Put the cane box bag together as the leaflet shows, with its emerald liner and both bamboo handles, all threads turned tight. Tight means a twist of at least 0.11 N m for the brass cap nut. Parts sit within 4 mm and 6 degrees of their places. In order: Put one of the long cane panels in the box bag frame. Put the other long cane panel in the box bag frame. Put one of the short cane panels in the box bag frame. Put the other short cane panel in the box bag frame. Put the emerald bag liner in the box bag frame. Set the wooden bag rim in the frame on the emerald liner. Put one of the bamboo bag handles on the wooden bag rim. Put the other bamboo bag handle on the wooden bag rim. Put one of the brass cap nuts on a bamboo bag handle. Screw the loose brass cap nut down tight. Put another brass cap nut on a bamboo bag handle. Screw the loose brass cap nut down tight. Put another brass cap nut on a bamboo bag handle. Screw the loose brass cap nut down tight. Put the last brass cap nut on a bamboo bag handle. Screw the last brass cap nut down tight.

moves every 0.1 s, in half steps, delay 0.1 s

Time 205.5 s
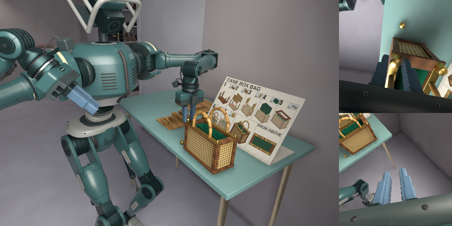C524 R457555371570571508512500401017e360563365 L522601457500600500587500550026e550549527

L500500500500450500500
L500500500500406500500
L500500500500384500500e501494503
L500500500500380500500
L500500500500380500500
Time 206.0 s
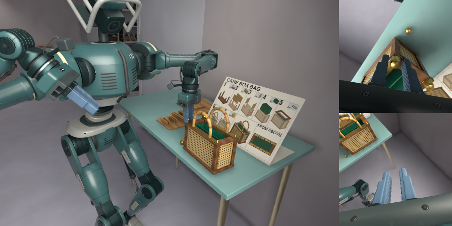C524 R457555371570571508512500401017e360563365 L522601457500600499545500589026e550548527

L500500500500380500500
Re501500498 L500500500500380500500e500494500
L500500500500380500500
L500500500500380500500
L500500500500380500500
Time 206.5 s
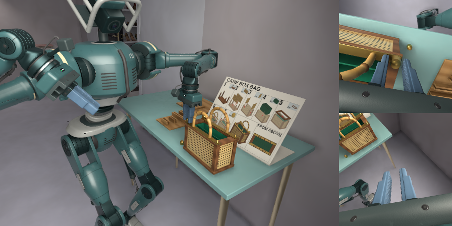C524 R457555371570571508512500401017e360563365 L522601457500600499439500579026e550548527

L500500500501382498500e502496501
L500500500501382498500
L500500500498380499500
L500500500498380499500e498494499
L500500500500380500500
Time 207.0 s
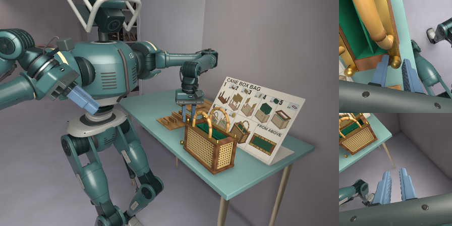C524 R457555371570571508512500401017e360563365 L522601457501600499402500480026e550548527

L500500500500380500500
L500498500500382500500
L500500500500382500500e499494497
L500500500500380500500
L500500500500380500500
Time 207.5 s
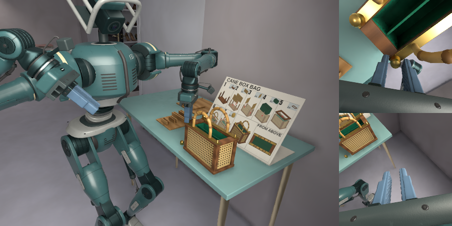C524 R457555371570571508512500401017e360563365 L522601457500600500474500403026e550546527

L500500500500380500500
L500500500500388500500
L500500500500430500500e500494500
L500500500500474500500
hold
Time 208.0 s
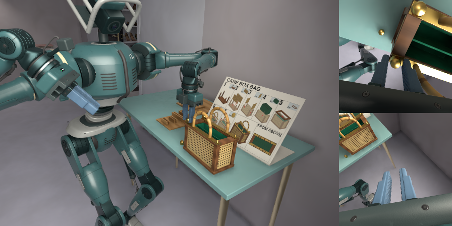C524 R457555371570571508512500401017e360563365 L522601457500600500565500424026e550546527

hold
L500500500500502500489
hold
hold
hold
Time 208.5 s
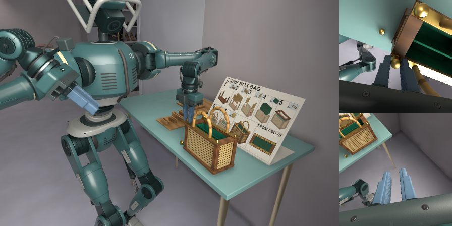C524 R457555371570571508512500401017e360563365 L522601457500600500567500425019e550546527

L500500500500508500500
L500500500500550500495
L500500500500594500500
L500500500500614500500
L500500500500618500500e501498503
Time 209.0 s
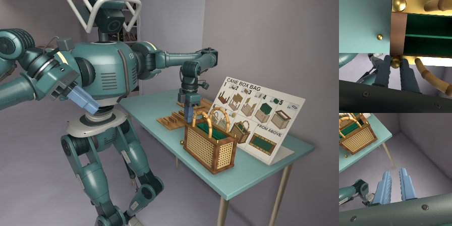C524 R457555371570571508512500401017e360563365 L522601457500600500526499403019e550546527

L500500500500620500500
L500500500500620500500
L500500500500620500500
L500500500500620500500
L500500500500620500500e501498503
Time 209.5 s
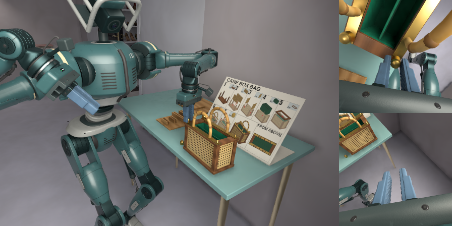C524 R457555371570571508512500401017e360563365 L522601457501600499424500435019e550547527

L500500500500620500500
L500500500500620500500
L500500500500618500500
L500500500500618500500
Re498500499 L500500500500620500500e501498498
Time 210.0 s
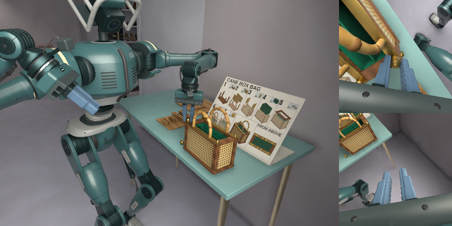C524 R457555371570571508512500401017e360563365 L522601457500600499408501539019e550548527

L500500500500620500500
L500500500500620500500
L500500500500620500500
L500500500500620500500
L500500500500618500500e500498500
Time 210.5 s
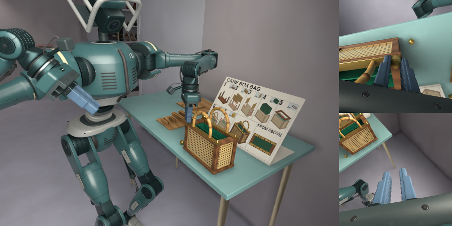C524 R457555371570571508512500401017e360563365 L522601457500600499496501600019e550548527

L500500500500618500500
L500500500500620500500
L500498500500612500510
L500498500500570500507
L500500500500526500500
